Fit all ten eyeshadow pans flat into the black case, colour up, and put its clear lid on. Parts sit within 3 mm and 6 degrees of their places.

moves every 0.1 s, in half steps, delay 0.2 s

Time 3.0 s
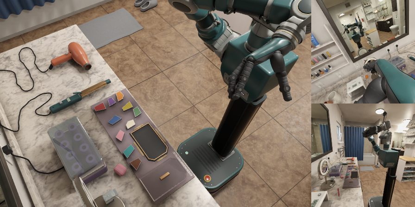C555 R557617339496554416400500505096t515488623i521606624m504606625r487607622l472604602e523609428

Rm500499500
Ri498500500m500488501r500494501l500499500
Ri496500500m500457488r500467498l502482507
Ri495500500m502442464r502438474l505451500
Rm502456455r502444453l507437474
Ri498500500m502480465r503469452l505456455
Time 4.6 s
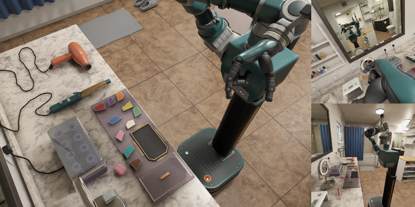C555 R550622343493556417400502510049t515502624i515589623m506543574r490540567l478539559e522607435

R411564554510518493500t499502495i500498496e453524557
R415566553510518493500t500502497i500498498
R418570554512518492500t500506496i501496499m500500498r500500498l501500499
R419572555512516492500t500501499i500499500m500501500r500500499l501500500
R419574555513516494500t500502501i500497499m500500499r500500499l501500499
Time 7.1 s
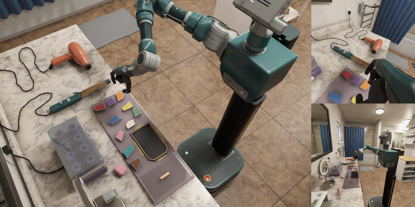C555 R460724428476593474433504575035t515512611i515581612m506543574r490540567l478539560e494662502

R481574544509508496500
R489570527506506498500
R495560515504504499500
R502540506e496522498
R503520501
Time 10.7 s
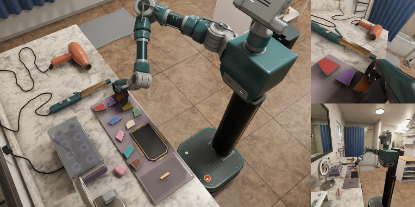C555 R456760442478596483439500579029t516517607i516577608m506543574r490540566l478539560e492676502

Rt501515495i502486495m500500497r500500497l501500497
Rm501500497r500500497
Rm501500497r500500497l500500498
Rm500500497r500500497l500500498
hold
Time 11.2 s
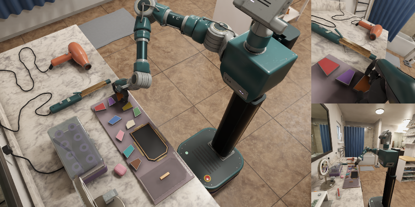C555 R456760442478596483439500579027t517518607i516577608m506543569r490540561l479540555e492676502

R503498501m500500497r500501497l500501498
R503490501
R503478498t500514496m500500497r500501498l500501498
R505464497
R508454490501504502500
R521458467499520503500m500501499r500501499l500501499
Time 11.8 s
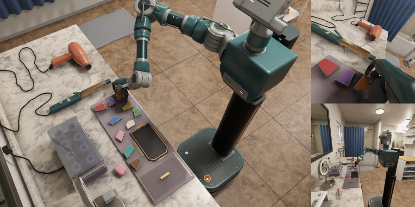C555 R456757442478596483439500579027t517518607i516577608m506544564r490541557l478541552e493675503

R537466435498538501500e455486413
R549482411500552500500e441488374
R554492400500558500500m500501500r499501499e448504355
R557500398500560500500e461496349
R559500400500558500500e477480348
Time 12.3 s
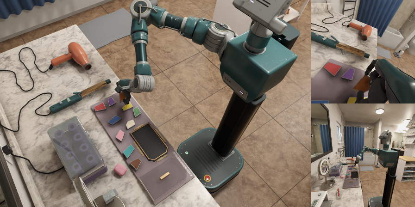C555 R463749429474596490464500593027t516518608i516577608m506544563r490542556l478542551e483673480

R557496401499558503500e492466350
R559498400499560503500e505478358
R556498399500560500500e515488370
R556500399500560500500e521504386
R554500400498560501500e527508391
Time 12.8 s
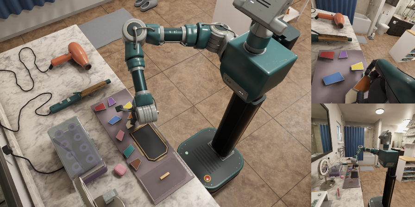C555 R477749403470595505516499599028t516518608i516577608m506545563r489543556l478542551e481668442

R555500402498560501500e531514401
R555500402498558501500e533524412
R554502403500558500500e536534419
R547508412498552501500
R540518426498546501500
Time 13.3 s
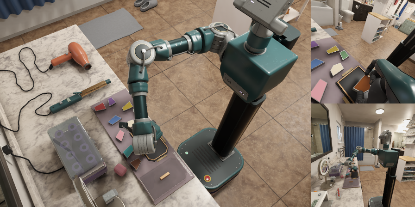C555 R491749378476595520564500577028t516518608i516577608m506545563r489543556l478542551e489673418

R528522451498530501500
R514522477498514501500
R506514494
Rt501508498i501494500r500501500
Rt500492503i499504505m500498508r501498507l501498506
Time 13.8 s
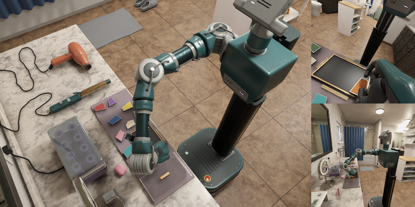C555 R498753365482595526583500556011t517529605i518565604m506545563r489543556l478542551e494679409

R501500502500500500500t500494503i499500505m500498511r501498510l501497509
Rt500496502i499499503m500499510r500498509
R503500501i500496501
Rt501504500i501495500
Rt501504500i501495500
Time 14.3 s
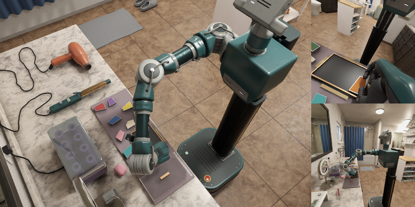C555 R498754365482595526583500556010t517528606i518563608m506543573r490540565l479539559e494679409

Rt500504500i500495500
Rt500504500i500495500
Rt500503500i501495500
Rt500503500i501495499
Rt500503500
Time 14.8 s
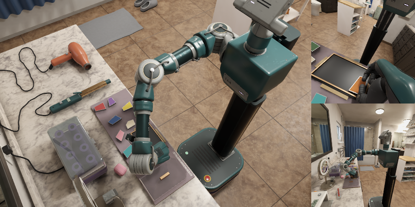C555 R498754365482595526583500556000t518534606i519555608m506543574r490540566l479539560e494679409

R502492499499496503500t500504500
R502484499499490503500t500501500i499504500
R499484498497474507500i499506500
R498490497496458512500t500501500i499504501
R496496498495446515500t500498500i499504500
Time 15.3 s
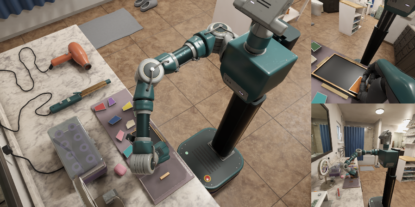C555 R497752365480595525580501560000t518538606i519553607m506543574r490540566l479539560e494677409

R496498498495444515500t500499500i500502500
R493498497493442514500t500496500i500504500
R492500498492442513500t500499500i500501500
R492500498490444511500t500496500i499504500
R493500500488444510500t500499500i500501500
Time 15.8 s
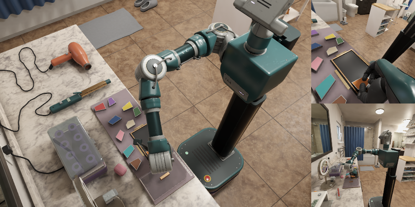C555 R495751363461592504542514590001t518535606i519559608m506544574r490540566l479539560e495670408

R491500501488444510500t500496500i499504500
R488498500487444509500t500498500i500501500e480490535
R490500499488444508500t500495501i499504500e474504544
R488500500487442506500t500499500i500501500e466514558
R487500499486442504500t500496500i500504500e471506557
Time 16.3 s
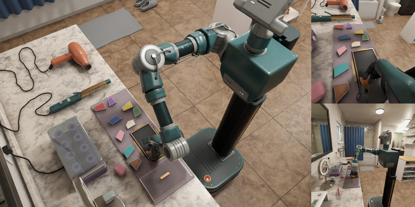C555 R492751362459587474492525596006t517532606i518562608m506544574r490540566l479539560e491665416

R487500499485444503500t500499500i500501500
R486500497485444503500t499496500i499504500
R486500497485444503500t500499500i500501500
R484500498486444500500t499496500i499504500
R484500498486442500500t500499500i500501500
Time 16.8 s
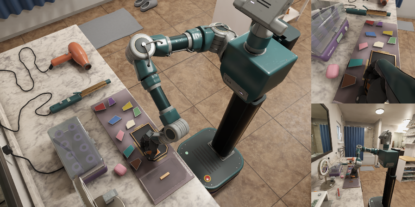C555 R489752361475582448449535579011t517528607i518566608m506544574r490540566l479539560e485665428

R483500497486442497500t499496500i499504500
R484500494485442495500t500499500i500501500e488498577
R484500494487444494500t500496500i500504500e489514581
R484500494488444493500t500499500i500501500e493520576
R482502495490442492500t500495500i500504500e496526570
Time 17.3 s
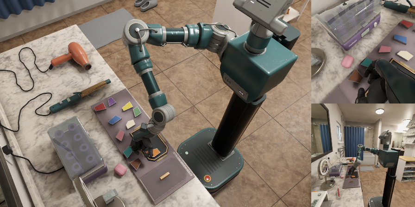C555 R485752359512573432417545534018t517524607i517570608m506544574r490540566l479539560e481664451

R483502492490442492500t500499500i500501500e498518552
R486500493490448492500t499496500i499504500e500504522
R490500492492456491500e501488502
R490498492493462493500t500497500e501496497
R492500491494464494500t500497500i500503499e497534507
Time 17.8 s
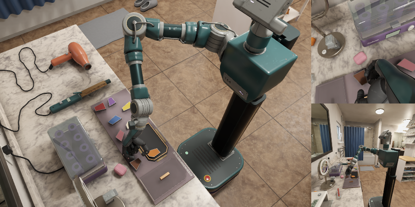C555 R482752358548565441415552488024t516520607i516574608m506544574r490540566l479539560e480667461

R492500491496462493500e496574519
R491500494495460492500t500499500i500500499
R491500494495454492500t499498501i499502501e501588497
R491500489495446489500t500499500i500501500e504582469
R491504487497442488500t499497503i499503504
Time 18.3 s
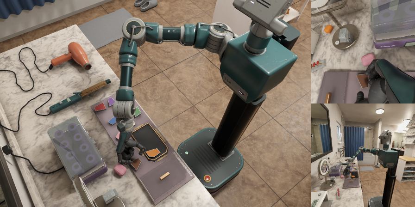C555 R480752356567559455426555462029t516517607i516577607m506544574r490540566l479539560e480677463

R490508485494442487500t500499501i500501501
R495512489495450489500t499497503i499503504
R498518494497464492500
R502516496498480497500
Ri500502502
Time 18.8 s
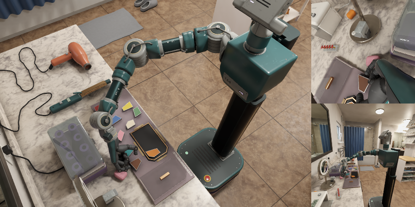C555 R477753355586549489458559432032t515514609i515579610m506544574r490540566l479539560e481694449

Ri500502501
R503504501503500501500
hold
R506498501
R508488502504500502500t500501499
R516484506505506516500t500502500i500499500
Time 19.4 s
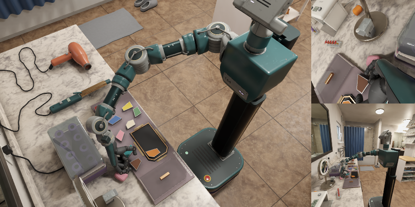C555 R477755355588548496464559427035t515512611i515581613m506544574r490540566l479539560e483696444

R531486515506514534500t500505500i500495499m500500497r500500498l500501498
R544488524505518547500t500501501i500499500m500500499r501500500l501500500
R551488526502518554500t500503500i500497500m500500499r500500499l500500499
R550492525499516553500t500498500i500502500m500500502r500500501l500500501
R548494521497512550500t500501500i500498499m500500501l500500499e501414516
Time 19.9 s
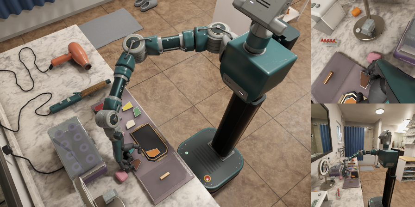C555 R483752358572568490444550434031t515515611i515579613m506544573r490540565l479539559e480682459

R545496521496510545500t501498498i500502498m500500501l500500501e503426505
R544498519496508545500t501500500i500501500e503460501
R544502519495506547500t501504499i501496499m500500498r500500498l500500499e501506504
R539504515492506543500t500500501i500500499m500500501r500500501l501500500e498526501
R529510512493504533500t500503499i501496498m500500499r500500499l501500499e498530494
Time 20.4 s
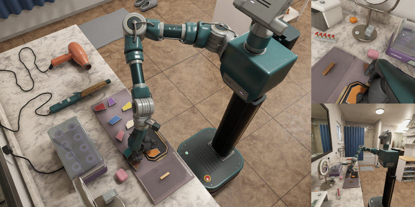C555 R492752363540590484424523438032t515515609i515579611m506544574r490540566l478539559e480668461

R518508505494502520500t500506499i501494499m500500497r500500497l501500497
Rt500508498i501492498r500500497l501500497
R504502499499500503500t500497498i500504498m500500502r500500502l500500502
Rt500495498i499505498r500500502l500500502
Rt500493499i499507499r500500502
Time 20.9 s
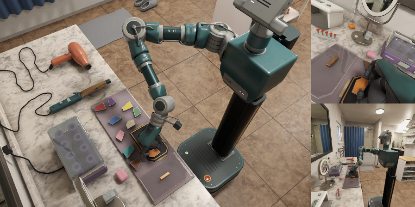C555 R497754366517596478420500440020t516522609i517571609m506544571r490540563l479539556e480674461

Rr500500501l500500501
hold
R503502501
R504512499500498500500
R506522501
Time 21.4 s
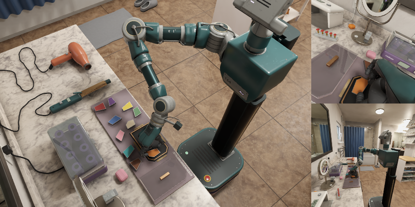C555 R497754366516596478420500440031t516515607i516579608m506544574r490540566l479539560e480674461

R506524501501498502500
R506518501
R503508498
hold
hold
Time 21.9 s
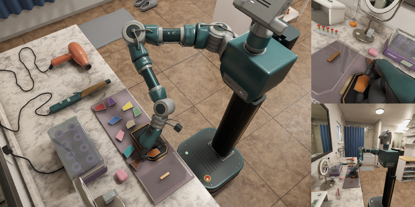C555 R498759366516596479421500439031t516515607i516579608m506544574r490540566l479539560e480677460

R503500501t500503499i500497499
Rt501505499i501495500
hold
Rt500502500i500497499
Rt499503500i500496499m500500498r500500498l500500498
Rt500505499i501495498m500500497r500500497
Rm500500497l500500498
Rm500500498r500501498l500501498
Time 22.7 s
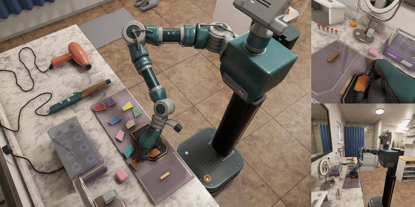C555 R498759366516596479421500439028t516517607i516576608m506544573r490540565l479539559e480677460

hold
R503498501t500506499i501494499m500500498r500501498
R504488499i501493498m500500498l501500499
R503478498
R502466496499504498500t500508498i500492498m500500498r500500498l500500498
R504466495496506498500
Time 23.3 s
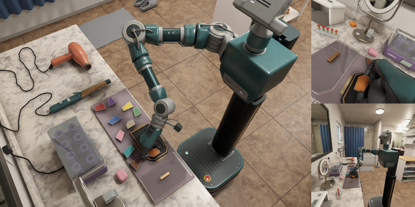C555 R498757366516596479421500439027t516518607i517577608m506544569r490541561l479540556e480676461

R506484494496508498500t500509498i501490498m500500498l500501498
R506504494496510498500
R504508495t501510497i502489496m500501498r499501499
hold
Rt500511497i502487496r500501498l500500499
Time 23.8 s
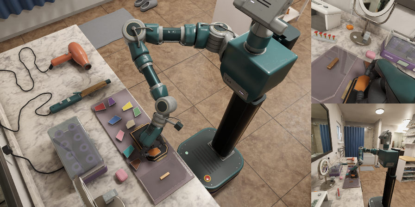C555 R498754365517596475417500444027t516518607i516577608m506544567r490541560l479541554e480675461

hold
R503500501t500513496i502486495m500500498r500501498
R503504501499498503500
R503510501499496506500t500514496i502485494m500500498l500501499
R504514499
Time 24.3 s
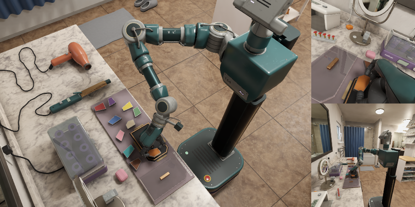C555 R498754365516596475417499444027t517518607i516577608m506545564r490543557l478541553e480676460

R504514499499498503500
R503514501
R502512499
R501508497
R502506496t500510497i502489496r500500499
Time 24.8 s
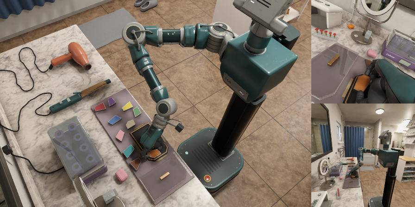C555 R498758365514596475418497443027t517518607i516577608m506545563r490543557l478542552e480679460

Rt500503499i501497499
Rt500499500i500501500r500500501
R502500499t499498501r500500501
Rt499498501i499503501
Rt499497502i499503502
Rt499496504i499504504
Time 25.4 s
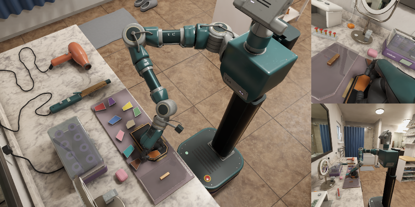C555 R498759364514596475418497443029t517517608i516578608m506545563r490543557l478542552e480680460

hold
Rm500499503r500500502l500499502
Rt500499500m500500506r500498504l500498504
Ri500499500m500500506r500500504l501498505
Rm500500506r500498506l501499504
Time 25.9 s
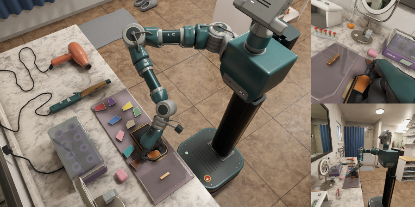C555 R498759364514596475418497443035t515513612i515582612m506544565r490543558l478541553e480680460

Rm500499505l500500503
R504496499l500500502
R504488499m500500502r500500502
R501478502500504500500t499500500l501500501e498480501
R493466507500516500500m500500501
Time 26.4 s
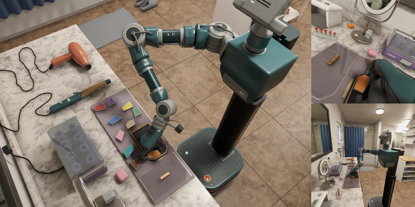C555 R498758364514596475418497443035t516512611i515581612m506543573r490540565l478540558e480680460

R485462517500530500500
R479474526500544500500
R473488532500554500500l500499501
R470498531500558500500
R470500531503558501500
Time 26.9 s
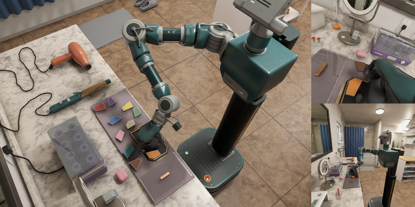C555 R493751369507596471405498469035t515512611i515581612m506543574r490540566l479539559e480677460

R470500531503558501500e501508476
R471500533500560500500
R470500531500560500500
R470500531502558499500
R470500531502558499500
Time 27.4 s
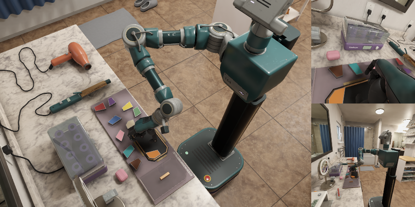C555 R484751378492596472402498521035t515512611i515581612m506543574r490540566l479539560e480680456

R470500531500558500500
R470500531501558502500e501498480
R471498529501558502500e500470471
R471498529500558500500
R469498530500560500500
